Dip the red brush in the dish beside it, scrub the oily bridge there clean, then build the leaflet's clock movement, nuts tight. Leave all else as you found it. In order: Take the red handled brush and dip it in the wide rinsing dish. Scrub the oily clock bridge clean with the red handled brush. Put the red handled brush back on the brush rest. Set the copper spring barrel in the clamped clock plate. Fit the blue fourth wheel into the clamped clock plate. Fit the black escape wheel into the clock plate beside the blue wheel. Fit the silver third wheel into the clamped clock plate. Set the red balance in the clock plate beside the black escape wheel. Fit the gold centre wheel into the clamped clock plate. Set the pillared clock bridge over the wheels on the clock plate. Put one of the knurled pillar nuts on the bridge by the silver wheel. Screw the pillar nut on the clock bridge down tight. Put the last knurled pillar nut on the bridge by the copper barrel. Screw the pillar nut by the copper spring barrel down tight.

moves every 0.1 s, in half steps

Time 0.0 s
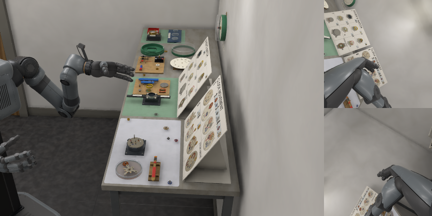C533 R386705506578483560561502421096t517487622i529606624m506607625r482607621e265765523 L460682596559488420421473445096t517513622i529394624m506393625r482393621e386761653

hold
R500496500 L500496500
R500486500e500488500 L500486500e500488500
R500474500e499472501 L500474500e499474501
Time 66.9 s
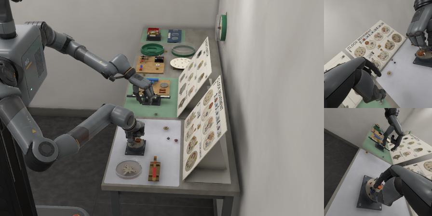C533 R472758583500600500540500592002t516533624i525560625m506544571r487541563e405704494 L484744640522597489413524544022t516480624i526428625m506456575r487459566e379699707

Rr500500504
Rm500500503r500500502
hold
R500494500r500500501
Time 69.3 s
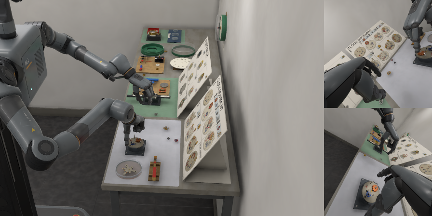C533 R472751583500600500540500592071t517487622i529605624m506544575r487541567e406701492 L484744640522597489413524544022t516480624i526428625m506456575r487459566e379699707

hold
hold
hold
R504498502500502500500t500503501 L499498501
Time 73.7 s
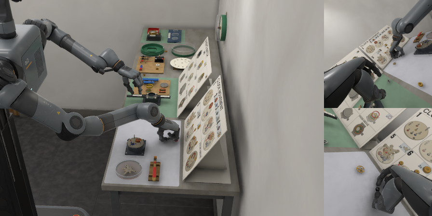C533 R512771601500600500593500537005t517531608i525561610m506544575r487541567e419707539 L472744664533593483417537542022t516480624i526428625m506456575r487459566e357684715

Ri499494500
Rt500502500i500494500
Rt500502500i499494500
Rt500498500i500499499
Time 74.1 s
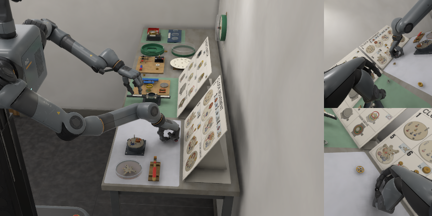C533 R512771601500600500593500537001t517533608i525556610m506544575r487541567e419707539 L472743664533593483417537542022t516480624i526428625m506456575r487459566e357684715

Rt501501499i500498498m500500498r500500499
Rt501502498i500498498m500500497r500500497
R499500499t501503499i500496499m500500497
R499498499t500503499m500500497r500500497
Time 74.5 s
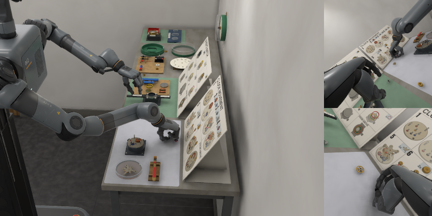C533 R512771601500600500593500537000t518533607i525554609m506544572r487541564e419707538 L472743664533593483417537542022t516480624i526428625m506456575r487459566e357684715

R500496500m500500497r500500497
R500490500m500500497r500500497
R496476498m500500497r500500497
R488462495500498497500m500500497r500501498
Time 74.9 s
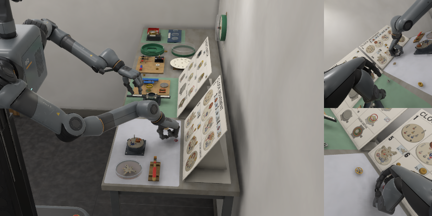C533 R511767601500600500593500537000t517533607i525554609m506544568r487541560e419707537 L472744664533593483417537542022t516480624i526428625m506456575r487459566e357684715

R468450488505494490500
R445444477508492482500
R424452466508492476500e433542401
R411464464510492475500e420538405
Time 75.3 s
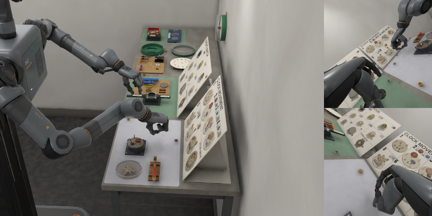C533 R499756596515599506590484541000t517533607i525554609m506544567r487542560e410714520 L472743664533593483417537542022t516480624i526428625m506456575r487459566e357684715

R404476465505490488500
R404484465497488503500
R413492468492490518500
R422502470487490528500
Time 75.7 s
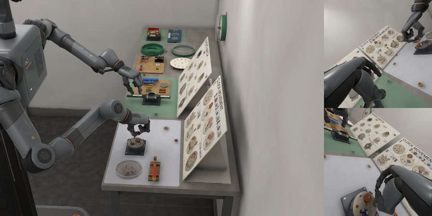C533 R479753588510599505587489548000t517533607i525554609m506544567r487542560e397717505 L472743664533593483417537542022t516480624i526428625m506456575r487459566e357684715

R439510477489490523500
R454516482493492517500
R475512490
R492506497
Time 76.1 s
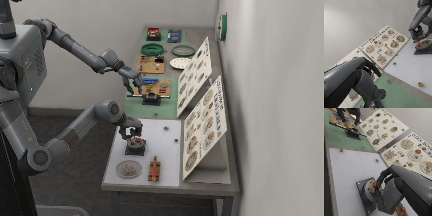C533 R470756585501600500585499552000t517533607i525554609m506544567r487542560e395715500 L472743664533593483417537542022t516480624i526428625m506456575r487459566e357684715

R499502501499500501500
hold
hold
hold
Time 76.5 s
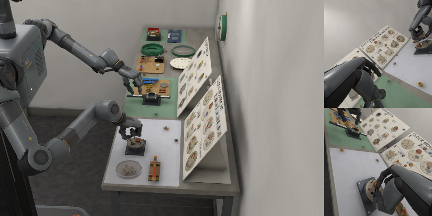C533 R470756585500600500585500552000t517533607i525554609m506544567r487542560e395715500 L472744664533593483417537542022t516480624i526428625m506456575r487459566e357684715

R503512500
R503522500
R501516501
hold
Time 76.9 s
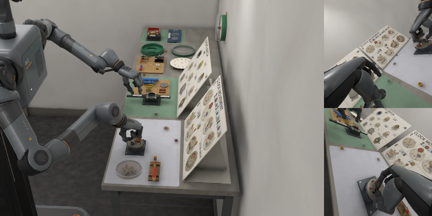C533 R471759585500600500585500552000t517533607i525554609m506544567r487542560e395716501 L472743664533593483417537542022t516480624i526428625m506456575r487459566e357684715

R500500500
hold
hold
hold
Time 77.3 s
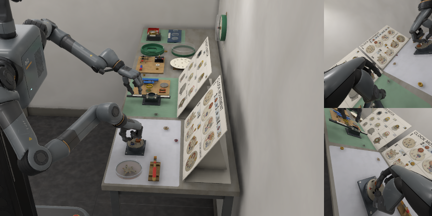C533 R471759585500600500585500552000t517533607i525554609m506544567r487542560e395716501 L472743664533593483417537542022t516480624i526428625m506456575r487459566e357684715

hold
R501502499t501502500i500497498
R501504499
R501506499
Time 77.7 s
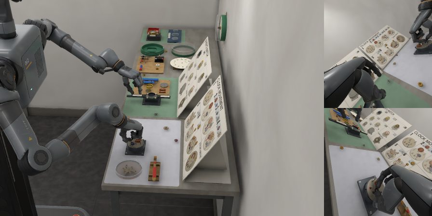C533 R471760585500600500585500552000t517532608i525554609m506544567r487542560e395716501 L472743664533593483417537542022t516480624i526428625m506456575r487459566e357684715

R501506499
R500506500
R499506499
R500506500
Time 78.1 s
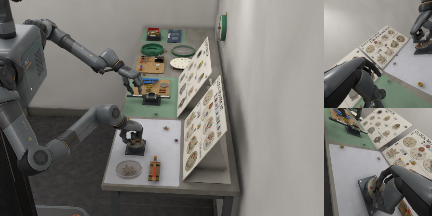C533 R471761585500600500585500552000t517532608i525554609m506544567r487542560e395716501 L472743664533593483417537542022t516480624i526428625m506456575r487459566e357684715

hold
hold
hold
hold
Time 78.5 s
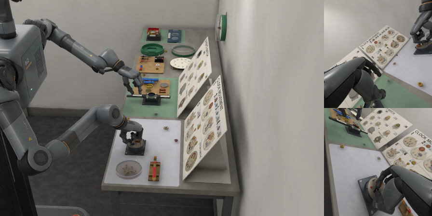C533 R471761585500600500585500552000t517532608i525554609m506544567r487542560e394717502 L472743664533593483417537542022t516480624i526428625m506456575r487459566e357684715

Rt500501499i500499499
Rt500500499i500500501
Rt500499500i500501500
Rt500498500i500502500
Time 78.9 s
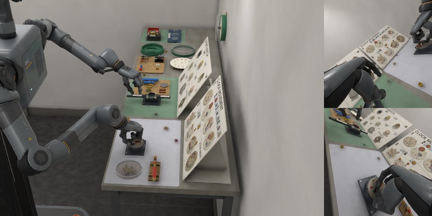C533 R471761585500600500585500552001t517532608i525554609m506544567r487542560e394716501 L472743664533593483417537542022t516480624i526428625m506456575r487459566e357684715

Rt500497500i500503499
Rt500498500i500504500m500500501r500500501
Rt500501500i500504500m500500504r500499504
Rt500502500i500503500m500500506r500499505
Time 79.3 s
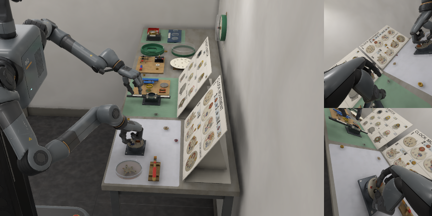C533 R471761585500600500585500552004t517530608i525559609m506544569r487541562e394716501 L472743664533593483417537542022t516480624i526428625m506456575r487459566e357684715

Ri500502500m500500506r500499505
hold
Rt500501500m500500502r500500502
hold
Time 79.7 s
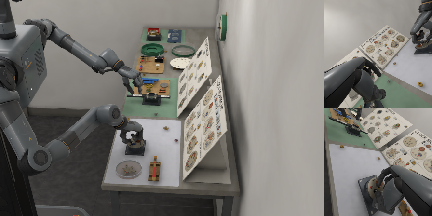C533 R471761585500600500585500552003t517532607i525560609m506544574r487540566e394716501 L472743664533593483417537542022t516480624i526428625m506456575r487459566e357684715

R500492500
R500480500
R500470500
R499466499
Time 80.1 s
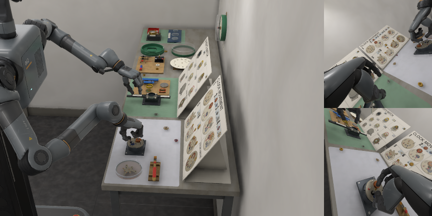C533 R471756585500600500585500552003t517532607i525560609m506544574r487540566e395716501 L472743664533593483417537542022t516480624i526428625m506456575r487459566e357684715

R499470499
hold
hold
hold
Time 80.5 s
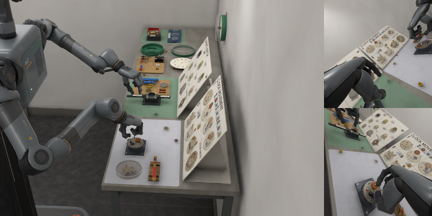C533 R471754585500600500585500552003t517532607i525560609m506544574r487540566e396715500 L472743664533593483417537542022t516480624i526428625m506456575r487459566e357684715

hold
hold
Li500498500
Lt500507501i501490502
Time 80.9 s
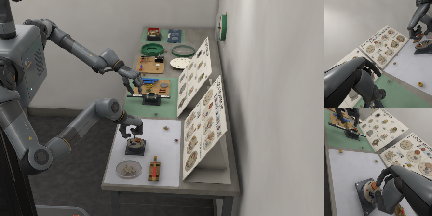C533 R471754585500600500585500552003t517532607i525560609m506544574r487540566e396715500 L472743664533593483417537542023t516481624i526426625m506456575r487459566e357684715

Lt500519501i502479501
Lt501528499i503474499
Lt501525497i502478497
hold
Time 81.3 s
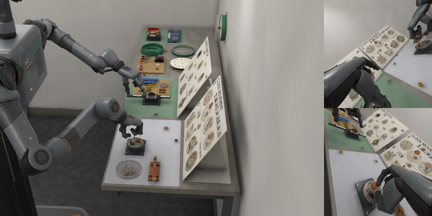C533 R471754585500600500585500552003t517532607i525560609m506544574r487540566e396715500 L472743664533593483417537542065t517509623i529397625m506456575r487459566e357684715

Lt500507498
hold
hold
hold
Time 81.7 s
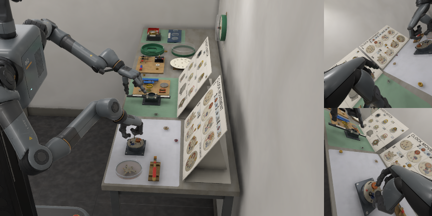C533 R471754585500600500585500552003t517532607i525560609m506544574r487540566e396715500 L472743664533593483417537542071t517513622i529395624m506456575r487459566e357684715

hold
hold
hold
R501482483502504496500e494492481 L519508491504494504500t500495502i499509501
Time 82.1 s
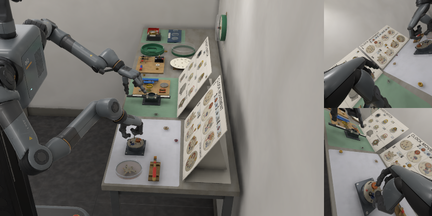C533 R471753585500600500585500552003t517532607i525560609m506544574r487540566e396715500 L472744664533593483417537542071t517513622i529395624m506456575r487459566e357684715

R502466460505508493500 L538520482508490509500t500489502i499515501
R502464434506512489500 L552534475511486512500i499514499
R502470412508516485500 L558544469512484513500t500488501i499511493
R501476400508516485500 L556548469510484518500t500492500i499512485
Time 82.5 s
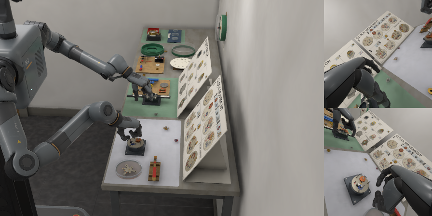C533 R472746569510599505590489543003t517532607i525560609m506544574r487540566e388712491 L483752658524597493410525534047t517499626i527415621m506456575r487459566e367698708

R501482397506516486500 L550546474507486523500i499511486
R500486398505516485500 L546544480506488527500t500497495i499510491
R501490400505514485500 L541542482506488527500t500493490i499509497
R503494401505514485500 L531538486506490522500t500489485i500504500
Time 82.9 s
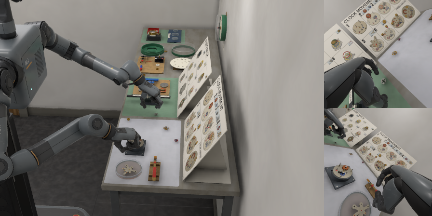C533 R473743547522597508592477532003t517532607i525560609m506544574r487540566e372707480 L492762654505600499404505526032t517491618i526428609m506456575r487459566e384705701

R501498405504514486500 L520532490503492516500t500490487i500504500
R500504425503512489500 L509518495t500490492
R499506448502508493500e465488491 Lt500494499i500501500
R499504474499504496500e485492495 Lt500496499i499506498m500500499r500500499
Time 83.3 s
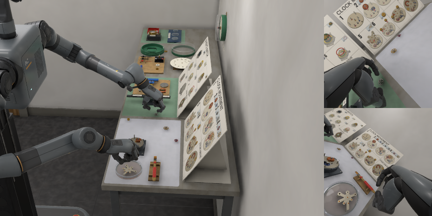C533 R473743533529595508592469525003t517532607i525560609m506544574r487540566e360703476 L494766653500600500403500524020t517480608i526431609m506456575r487459566e390707697

Lt500500499i500501500m500501500r500500501
Lt500498499m500500501
R501500499 Lt501494499i500503499m500500499r500500499
Lt500499500i500498500m500499500r500501500
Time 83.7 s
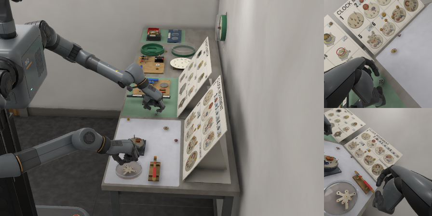C533 R473743532530595508592469525003t517532607i525560609m506544574r487540566e360703476 L494766653500600500403500524014t518476607i526434608m506456575r487459566e390707697

Lt499499500
Lt499500501r500500501
hold
hold
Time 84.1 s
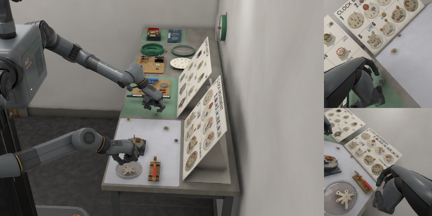C533 R473743532530595508592469525003t517532607i525560609m506544574r487540566e360703476 L494766653500600500403500524016t517476608i526431609m506456575r487460567e389707697

hold
L510512502
L518524502501498501500
L514528501
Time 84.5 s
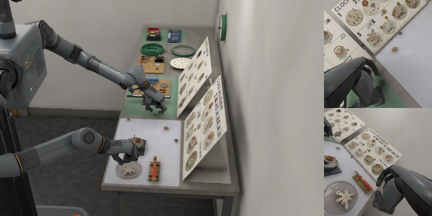C533 R473743532530595508592469525003t517532607i525560609m506544574r487540566e360703476 L496769654499600500403499523016t517476608i526431609m506456575r487460567e391708696

L507526499500500500500
L500520500
L499512501
hold
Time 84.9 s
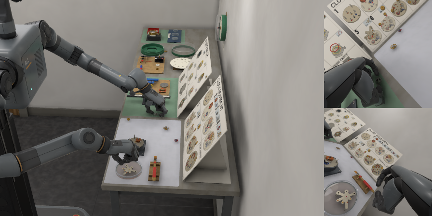C533 R473743532530595508592469525003t517532607i525560609m506544574r487540566e360703476 L496773654500600500403500523016t517476608i526431609m506456575r487460567e392709694

L500504500t500501500
hold
L500504500
Li500500501
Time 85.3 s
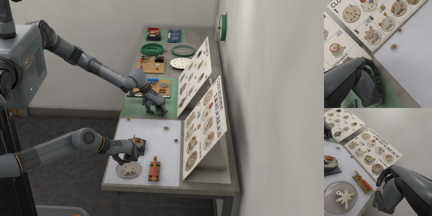C533 R473743532530595508592469525003t517532607i525560609m506544574r487540566e360703476 L496773654500600500403500523016t517476607i526431608m506456575r487460567e392709694

hold
hold
L500500500t500495500i499504500
L500496500
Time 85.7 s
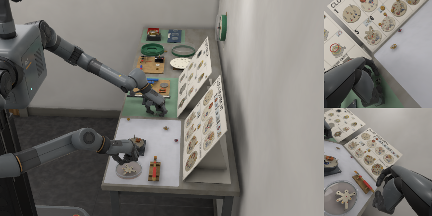C533 R473743532530595508592469525003t517532607i525560609m506544574r487540566e360703476 L496772654500600500403500523013t517474608i526433609m506456575r487460567e392709694

Li499505500
L500496500i499505500
Lt500499500
Lt500498500i499505500
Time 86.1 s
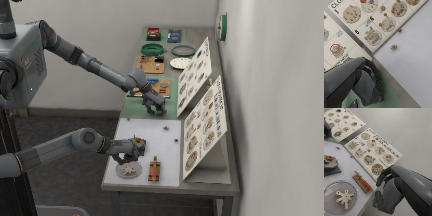C533 R473743532530595508592469525003t517532607i525560609m506544574r487540566e360703476 L497772654500600500403500523007t517471607i525439609m506456575r487460567e392709694

Lt500497500i499505500
Lt500497500i499505500
Lt501500499i500501499r500500499
Lt501499498i500501498m500501497r500500497
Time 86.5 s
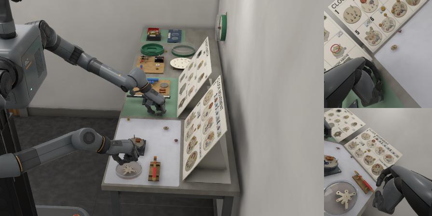C533 R473743532530595508592469525003t517532607i525560609m506544574r487540566e360703476 L497772654500600500403500523005t517470607i525442609m506456575r487460566e392709694

hold
L500498500t500496499i500503499m500500497r500500497
Lm500500497r500500497
hold
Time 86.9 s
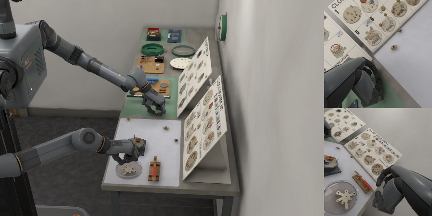C533 R473743532530595508592469525003t517532607i525560609m506544574r487540566e360703476 L497772654500600500403500523004t517470607i525441609m506456571r487459562e392709694

L500498500m500500497r500500497
L500492500
L499484499
L495470488500504497500
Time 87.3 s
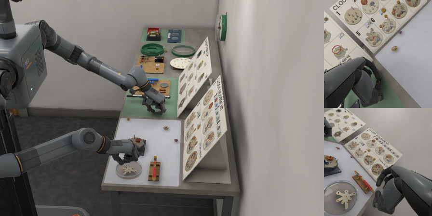C533 R473743532530595508592469525003t517532607i525560609m506544574r487540566e360703476 L496769653500600500403500524004t517470607i525442609m506456568r487459560e392709695

L490458474500508494500m500500499r500499499
L483456451498514486500
L475462434496516477500
L471472429493516471500
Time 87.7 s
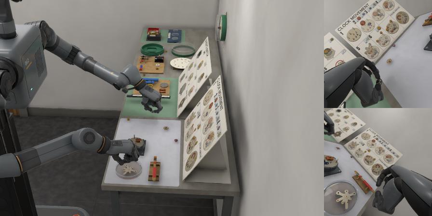C533 R473743532530595508592469525003t517532607i525560609m506544574r487540566e360703476 L493760642513599498407513533004t517470607i525442609m506456567r487459559e388709696

L471478429493516468500
L472482423496516469500
L471484416499516472500
R500500500 L470488409500516482500
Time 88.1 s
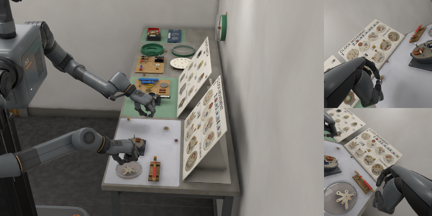C533 R473743532530595508592469525003t517532607i525560609m506544574r487540566e360703476 L487756624533594493416533543004t517470607i525442609m506456567r487459559e379717691

L468490405503518495500
L471490405507518507500
L475494412510516518500
L479496420510516526500
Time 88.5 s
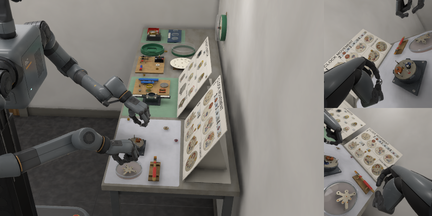C533 R473743532530595508592469525003t517532607i525560609m506544574r487540566e360703476 L481755604525597494420524555004t517470607i525442609m506456567r487459559e385720684

L481498425511516530500
L480500427511516530500
L480502429510516529500e570486461
L483508440506514522500
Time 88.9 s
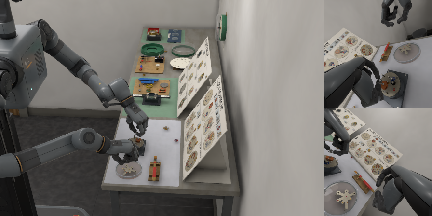C533 R473743532530595508592469525003t517532607i525560609m506544574r487540566e360703476 L477755589504600500425503566004t517470607i525442609m506456567r487459559e401717677

L488510454501512513500
L491508475500508506500
hold
hold
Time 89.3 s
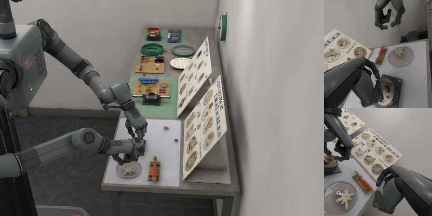C533 R473743532530595508592469525003t517532607i525560609m506544574r487540566e360703476 L475757584500600500428500569004t517470607i525442609m506456567r487459559e405717673

hold
hold
hold
L503512497499500501500
